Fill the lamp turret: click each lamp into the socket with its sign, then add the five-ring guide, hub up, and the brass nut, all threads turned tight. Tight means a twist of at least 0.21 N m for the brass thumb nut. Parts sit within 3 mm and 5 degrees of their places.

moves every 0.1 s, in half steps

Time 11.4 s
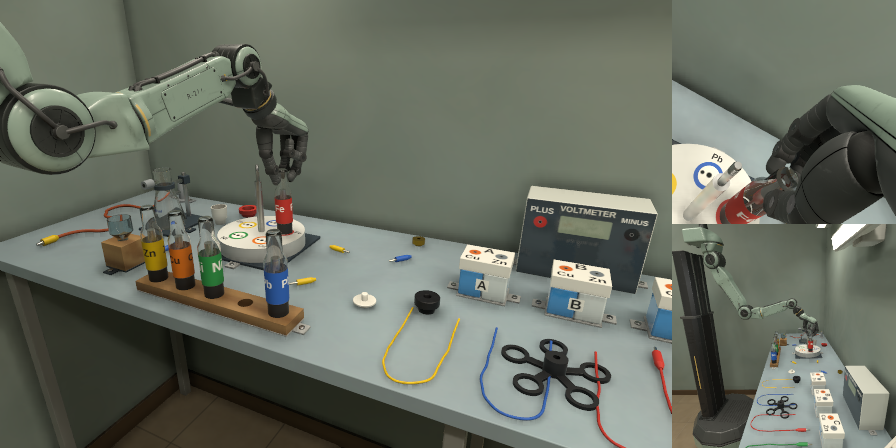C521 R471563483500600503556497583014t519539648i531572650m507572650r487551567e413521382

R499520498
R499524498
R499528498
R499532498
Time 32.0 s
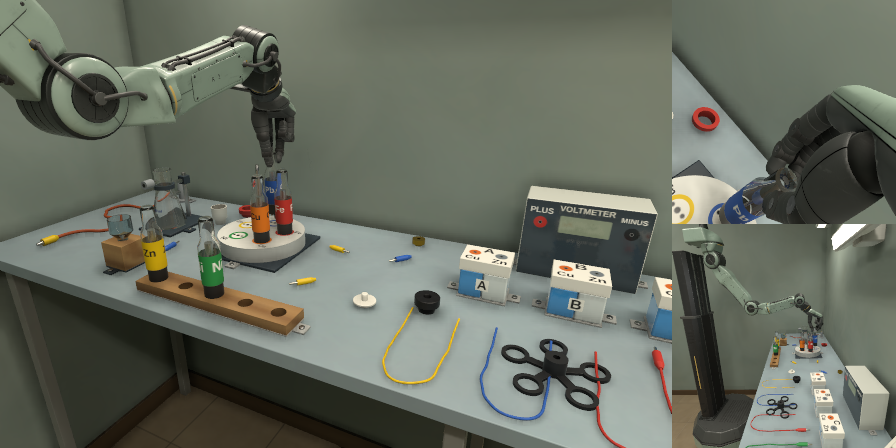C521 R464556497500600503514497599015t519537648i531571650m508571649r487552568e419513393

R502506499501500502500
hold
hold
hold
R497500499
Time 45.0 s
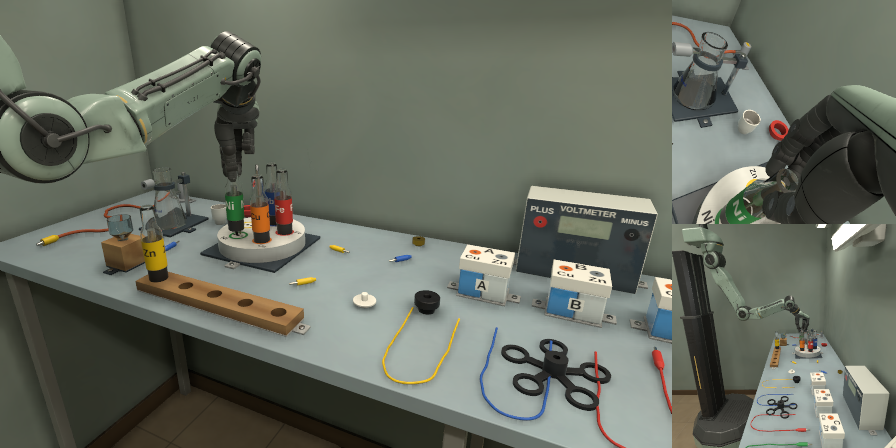C521 R445559479495600504482495598014t519537648i531569650m508571649r487552567e412523379

R500520500
R500524500
R499530498
R499534498t504530489i497484494
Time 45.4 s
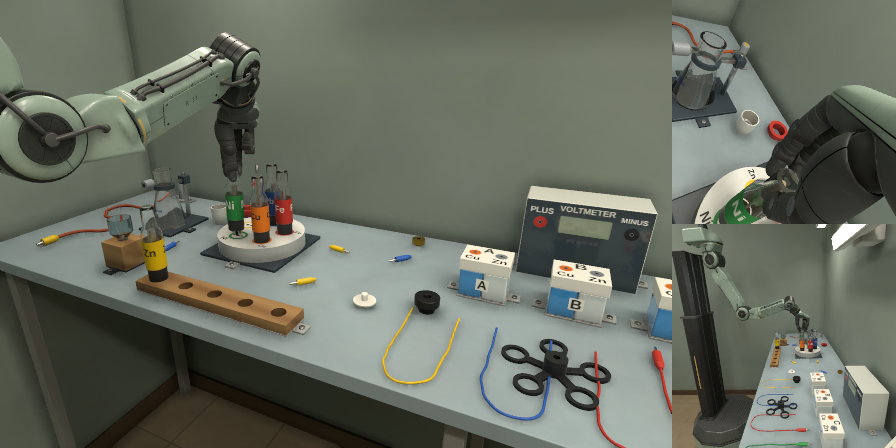C521 R445559480495600505482495598014t519537648i531569650m508571649r487552567e412522379

R502502503500500500500
hold
hold
hold
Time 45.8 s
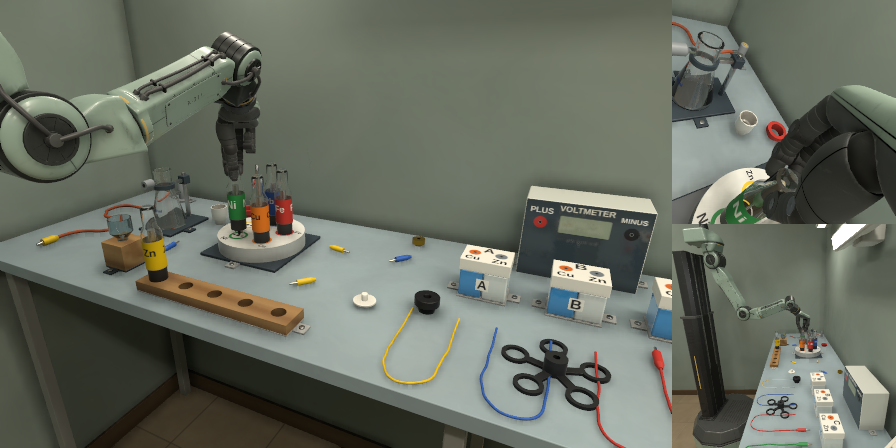C521 R446559480495600504482495598014t519537648i531569650m508571649r487552567e412523379

hold
hold
R501498502
R501494502
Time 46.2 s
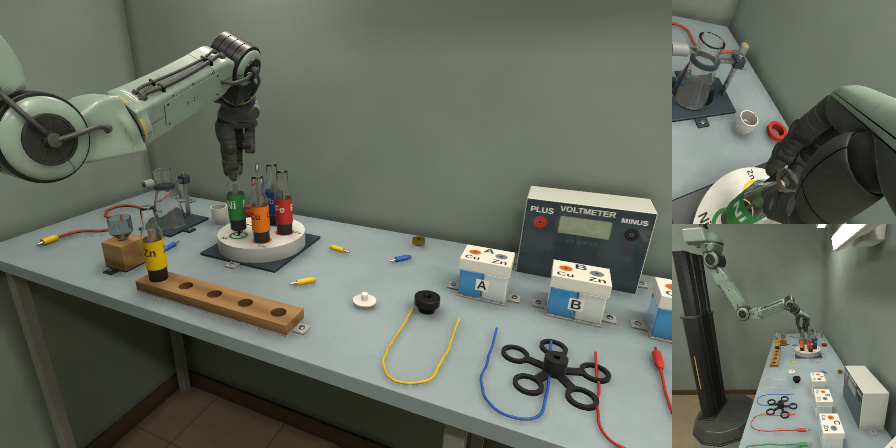C521 R446559480495600504482495598014t519537648i531569650m508571649r487552567e412523379

R500494500
hold
hold
R500498500
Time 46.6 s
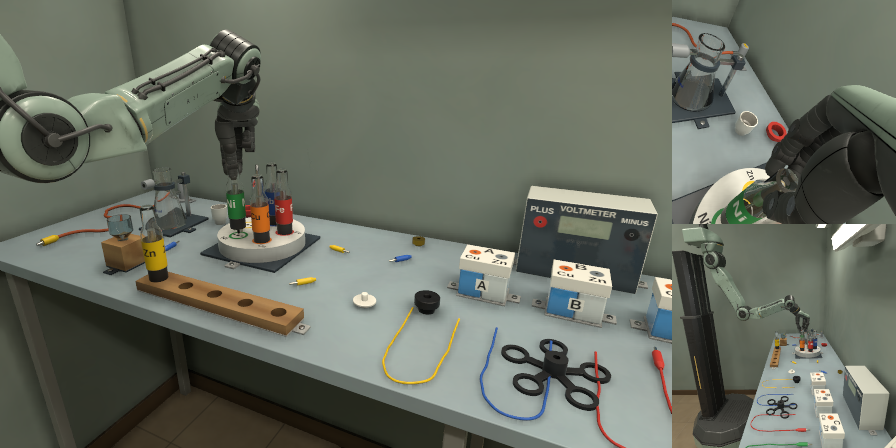C521 R446558480495600504482495598014t519537648i531569650m508571649r487552567e412523379

hold
R500498496
R499496491
R499498491
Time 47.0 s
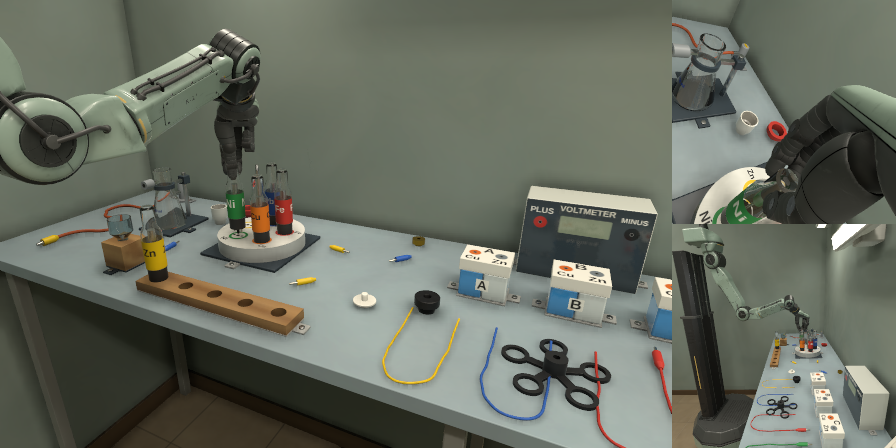C521 R446558479495600504482495598014t519537648i531569650m508571649r487552567e412523378

R500502496
R500506500
R500508500
R498506501497498499500
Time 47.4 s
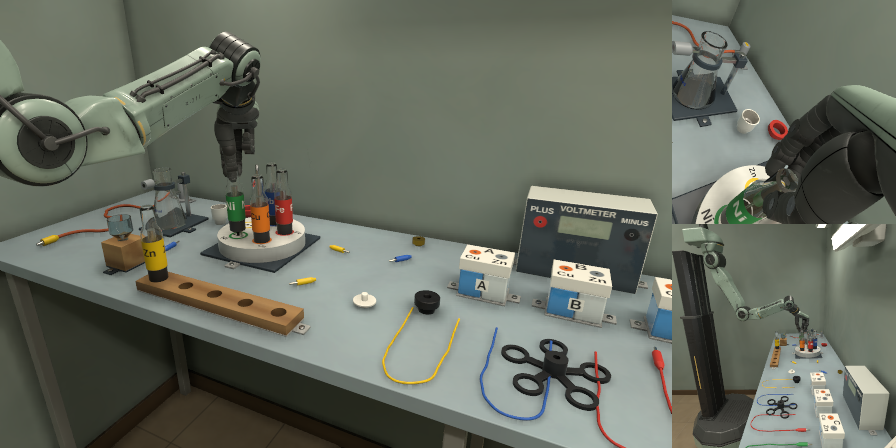C521 R446560479495600504482495598014t519537648i531569650m508571649r487552567e412523378

R498504504
R499504505497498499500
R499508503
R500510500
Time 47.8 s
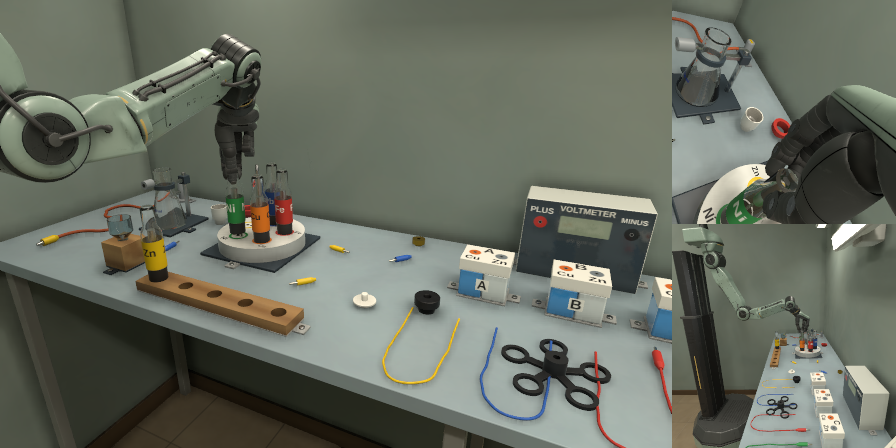C521 R445561479496600502481497598014t519537648i531569650m508571649r487552567e412522379

R499510498
R499510498
R500510500
R500510500
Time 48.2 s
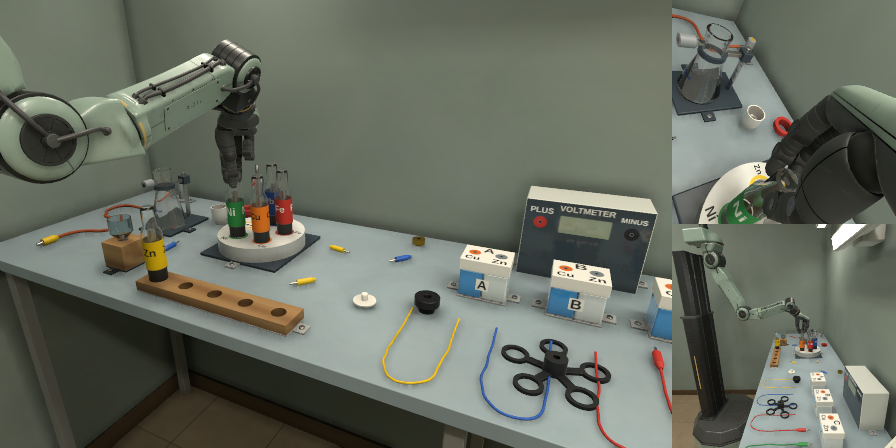C521 R445563479496600503481497598014t519537648i531569650m508571649r487552567e412523379

R500514500
R500518500
R500522500
R499528498
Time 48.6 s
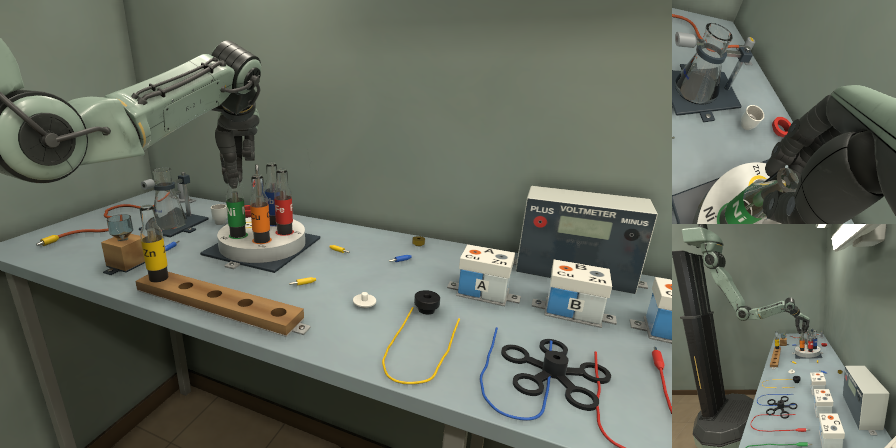C521 R445563480496600503481496598014t519537648i531569650m508571649r487552567e412523379

R499532498
R502502503500500500500
hold
hold
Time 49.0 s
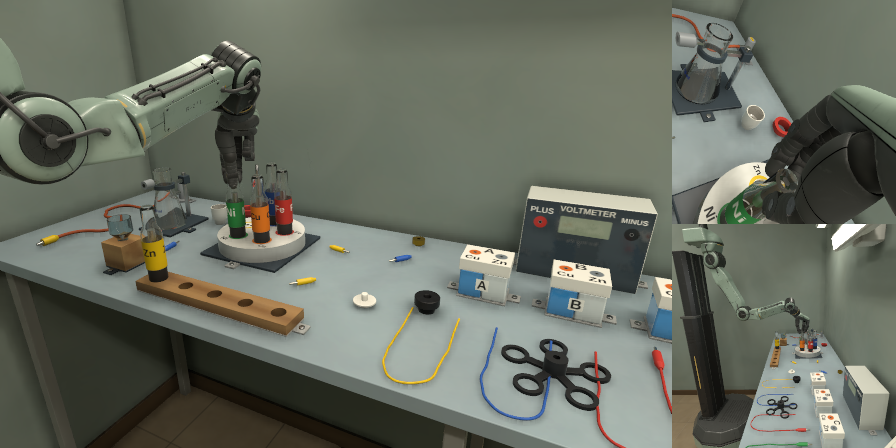C521 R445563480496600503481496598014t519536648i531569650m508571649r487552567e412523379

hold
hold
hold
R503496505
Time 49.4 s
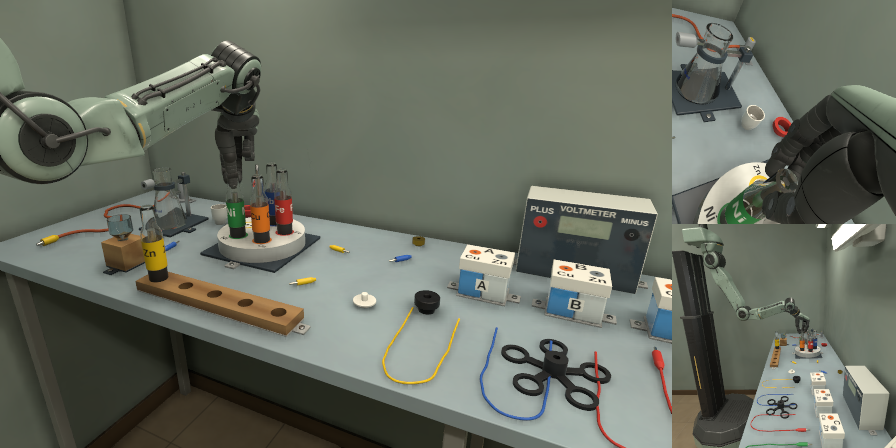C521 R445563479496600503481496598014t519536648i531569650m508571649r487552567e412523379

R503492505
R503492505
hold
hold
R500500500500500500500
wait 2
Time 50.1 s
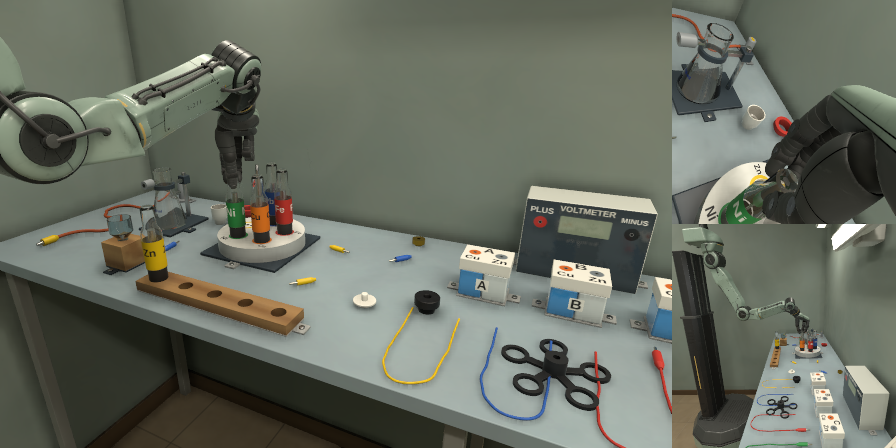C521 R445563479496600503481497598014t519536648i531569650m508571649r487552567e412523379

hold
R500500500
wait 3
Rt502522493i498489496m499491496
Rt501506499i499497499m500497499
Rt500499500i500501500m500501500
hold
Ri500501500m500501500
Rt500500499m500501500
Rt500497500i500503500m500503500
Rt500494500i500510500m500508500r500498504
Rt501491500i499515499m500511500r500497507
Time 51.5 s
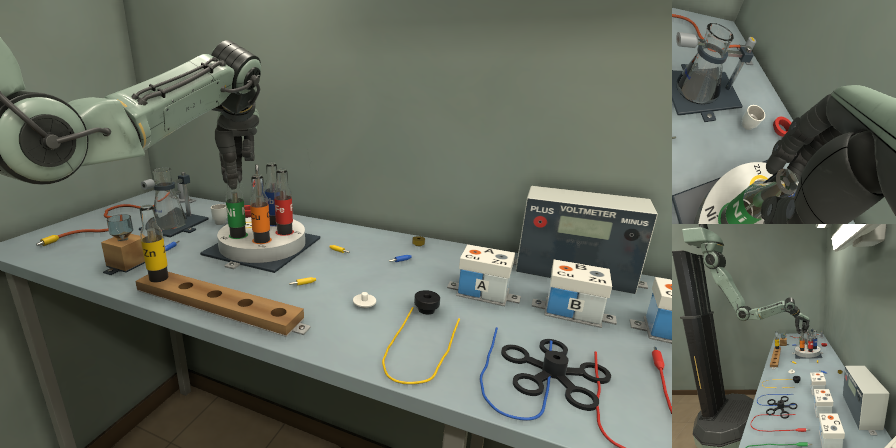C521 R445563479496600503481497598024t519532648i531574650m508576650r487551568e412523379

Rt501494500i499511499r500497508
Rt501498500i500505500r500499507
Rt500501500r500500505
R500494500
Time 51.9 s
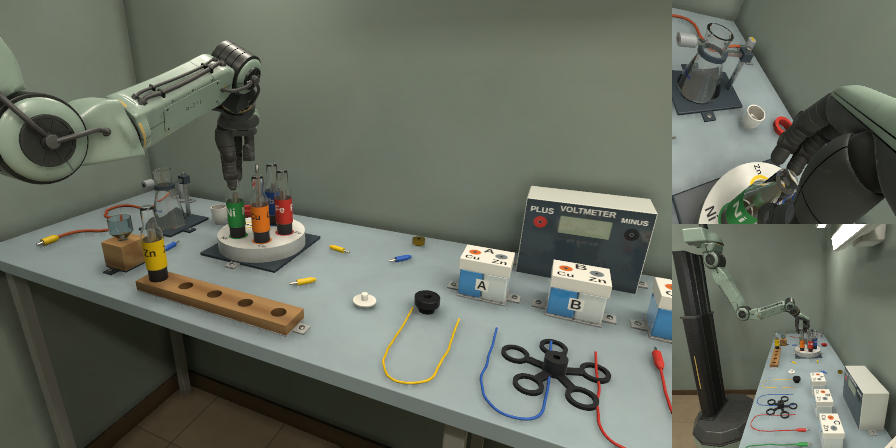C521 R445563479496600503481497598039t519526648i531585650m508585650r487548578e412523379

R502468503r500500502
R500444500
R487436482500504500500
R472444461499508498500
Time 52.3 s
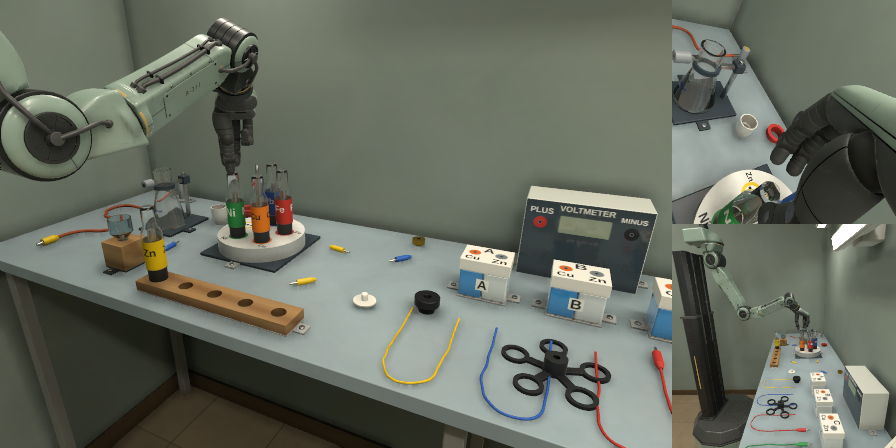C521 R444553478496600503482496598039t519527648i531585650m508585650r487548579e412523379

R456468440499512498500
R445494426497514499500
R442510420497514499500
R444514419497514499500
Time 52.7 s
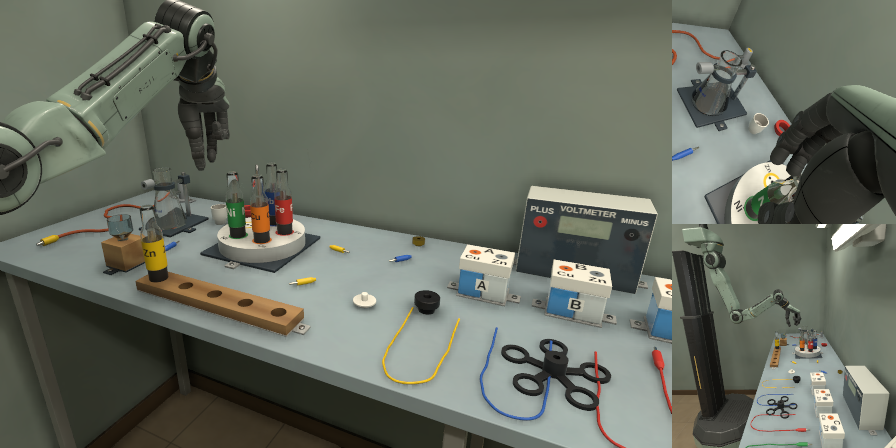C521 R435549465498600503491497600039t519527648i531585650m508585650r487548579e401529365

R444516419497516499500
R445518421497516499500
R445522421496514498500
R449530428496512498500
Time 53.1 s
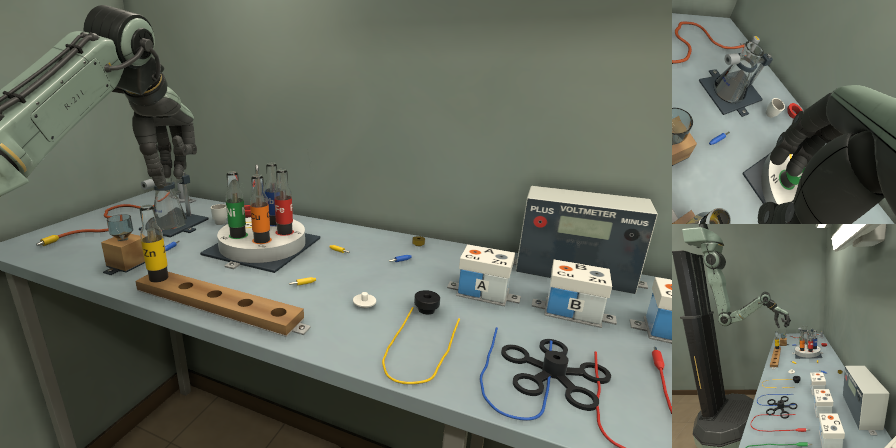C521 R421553445500600502504498600039t519527648i531585650m508585650r487548579e389533345

R465548451497508499500
R481562472498504501500
R491558489498502501500
R499542498
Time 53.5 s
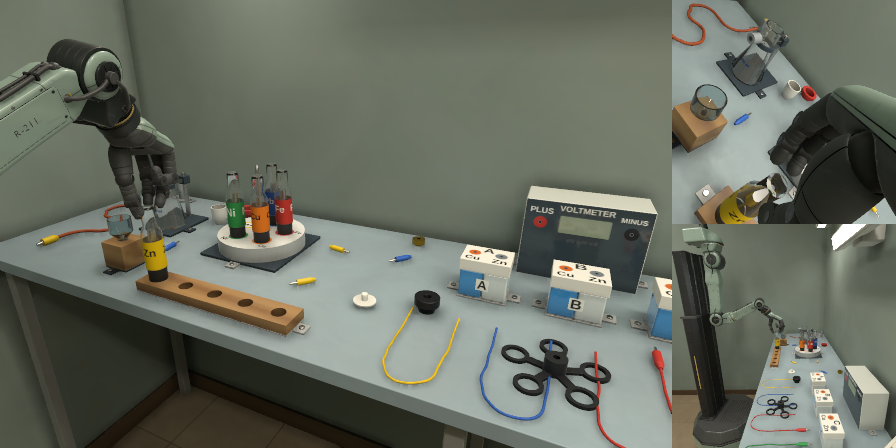C521 R416564438500600501509499600039t519527648i531585650m508585650r487548579e383533333

R500522500
hold
hold
hold
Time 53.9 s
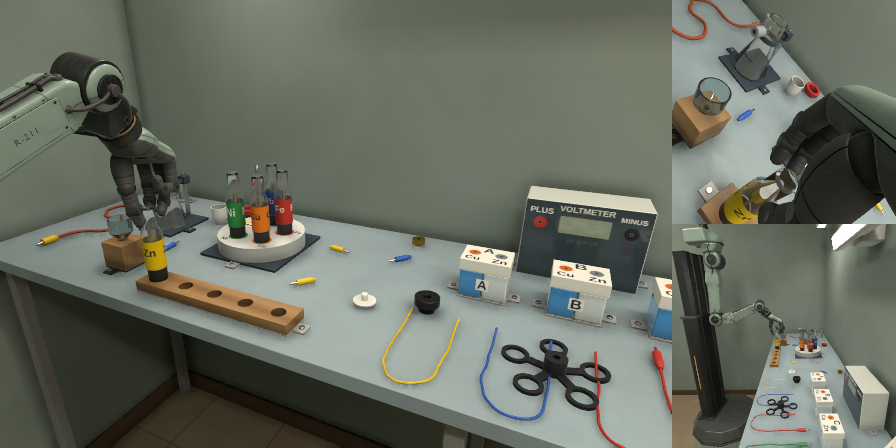C521 R416567438500600500509500600039t519527648i531585650m508585650r487548579e383533332

Rt500501500i500497500m500498500
Rt500504500i500494500m500495500
hold
Ri500494500m500495500
Rt500503501i500494500m500495500
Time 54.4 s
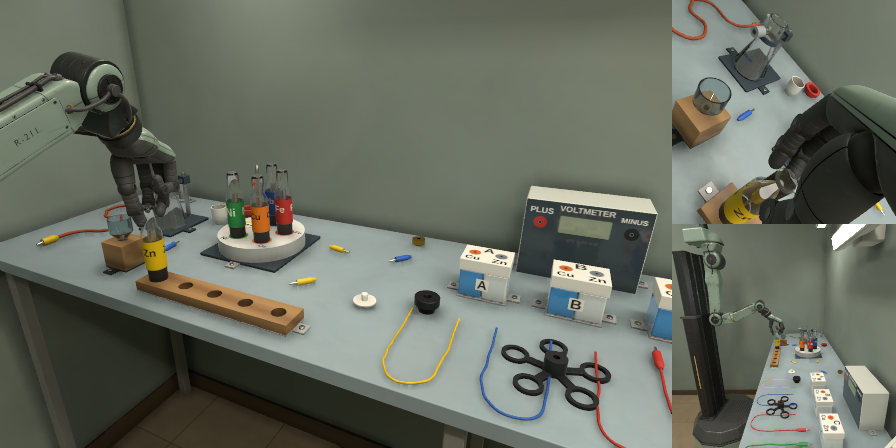C521 R416567438500600500509500600029t520531648i531579650m508580650r487548579e383533332

Ri500494500m500495500
Rt500504500i499494500m500495500
Rt500506500i499494500m500495500
Rt500506500i500494500m500495500
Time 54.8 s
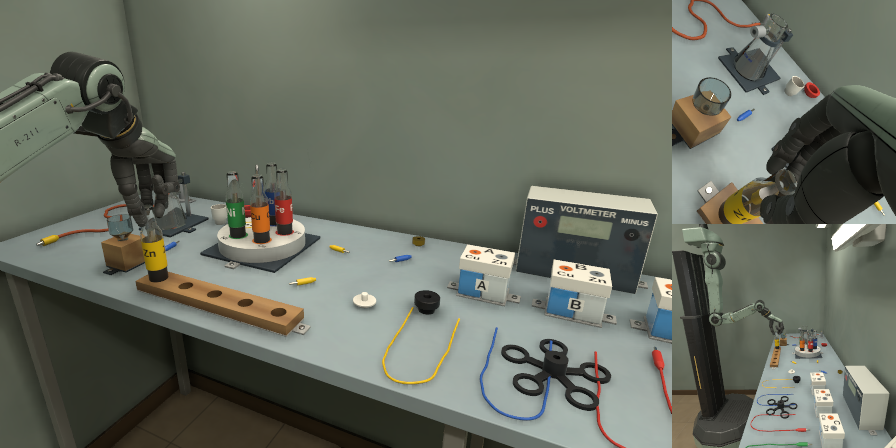C521 R416567438500600500509500600021t520533649i531572650m508574650r487548579e383533332

Rt500501500i500499500m500495500
Rt501508498i499495498m500497499
Rt502520494i498490496m499492496r500500497
Rt503530489i497485494m499489493r500500496
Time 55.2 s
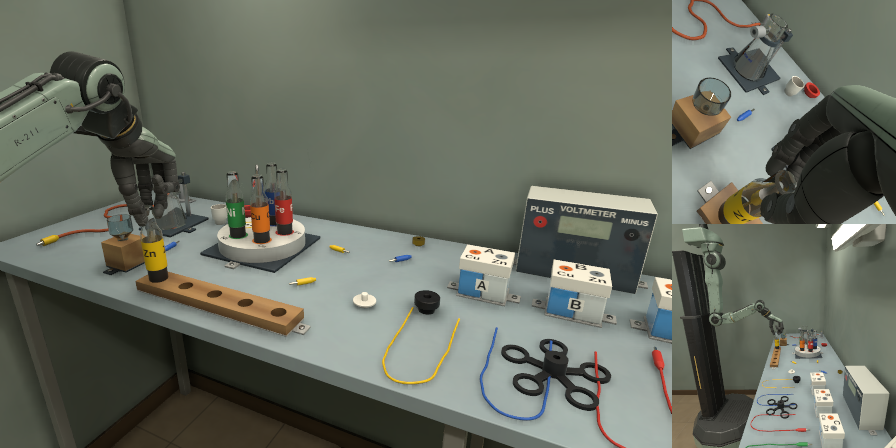C521 R416567438500600500509500600017t519535649i531570650m508571650r487548579e383533332

Rt502524492i498488496m499491495
R500496500t503524493i498487496m500490496r500500497
R500478500t503523493r500500497
R502458503r500500497
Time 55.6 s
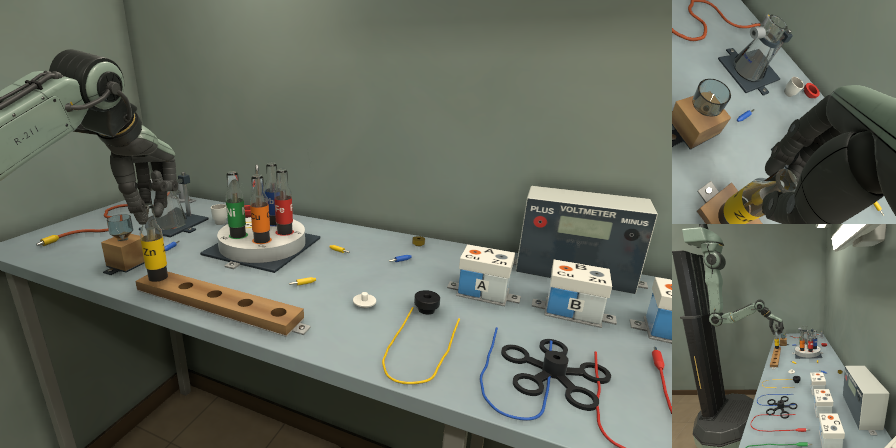C521 R416565438500600500509500600015t519537649i532570651m508572650r487548574e383533332

R502444515500502500500i497487495m499489495r500501497
R503438533500506500500t503524492i497486495m499488495r500501497
R509452562501510502500t504528490i496485494m499487493r500501497
R511472586501512502500t505531489i496483494m499485493r500501497
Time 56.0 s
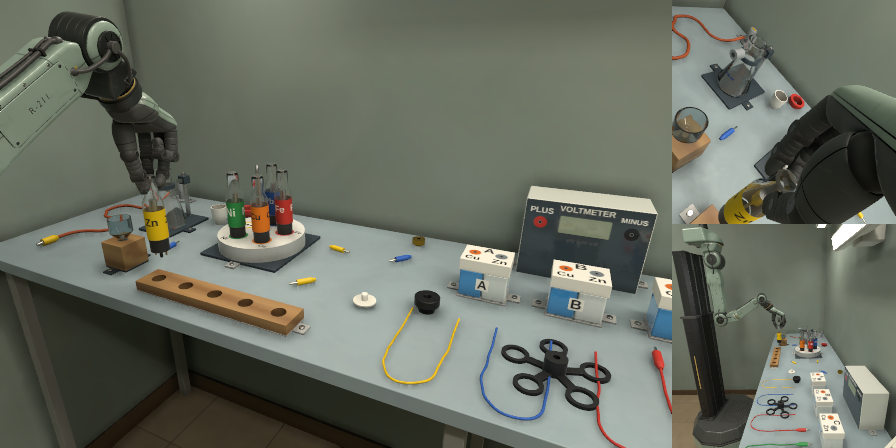C521 R417554445500600501513499599015t519537649i531570651m508572650r487549570e388533343

R519486596501514502500t505532488i496483493
R523494595503514501500r500501498
R528498592503514501500r500502499
R535498588503514501500
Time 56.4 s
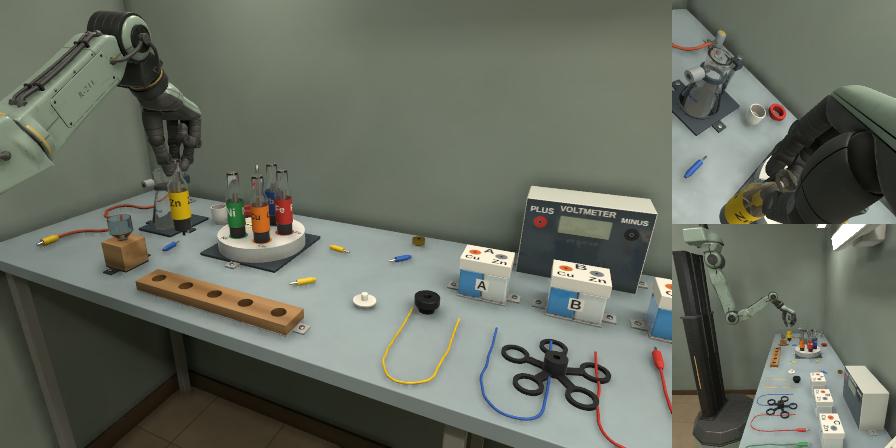C521 R422552467499600501524499597015t519537649i531570650m508571650r487551568e394531362

R547500584504514500500
R555500582504514500500
R565500576502514499500
R569500566502514499500
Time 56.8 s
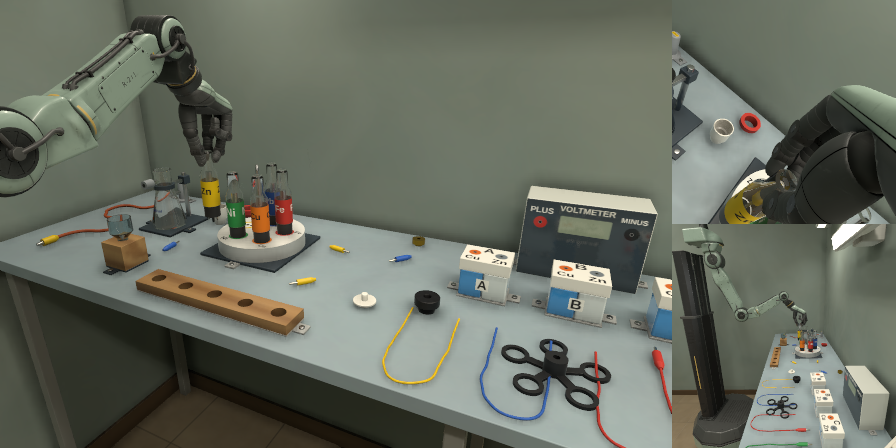C521 R434552485499600502534498594015t519537649i531570650m508571650r487552568e401525378

R572504555504514500500
R566510542504512500500
R544516523503508498500
R521520508
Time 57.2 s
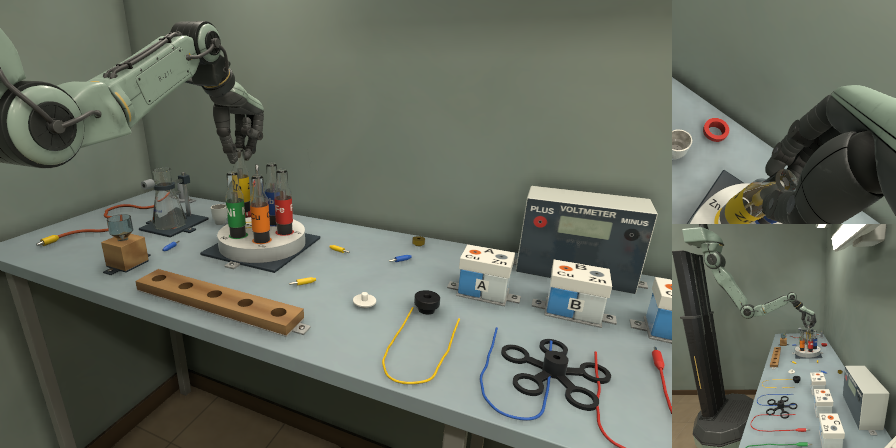C521 R446553494498600504541497591015t519537649i531570650m508571650r487552568e406520387

R507520500502502499500
R502514499
hold
hold
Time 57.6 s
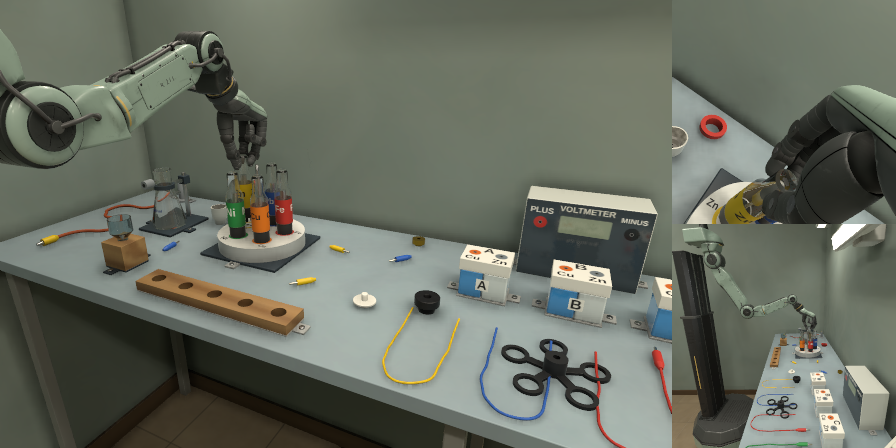C521 R448557495499600504543497590015t519537649i531570650m508571650r487552568e407521386

hold
R500500500
R501502497
R501504497
R501506497
